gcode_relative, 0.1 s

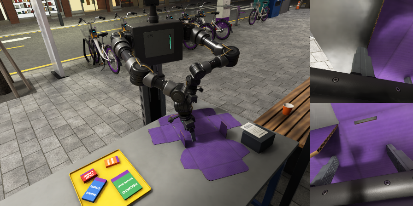R 597 -18 17, 2 22 -97, -100 10 0, 99. L 384 90 35, 2 -14 -99, 100 -9 3, 0. Base. Camera 1381 -476 747, -82 27 -50, 35 94 -7

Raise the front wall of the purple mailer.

T1 G91 G1 X0.0 Y0.0 Z0.0 A0.0 B0.0 C0.0 S100.2
T2 G91 G1 X7.0 Y-0.5 Z7.1 A-1.1 B-1.3 C0.3 S0.4
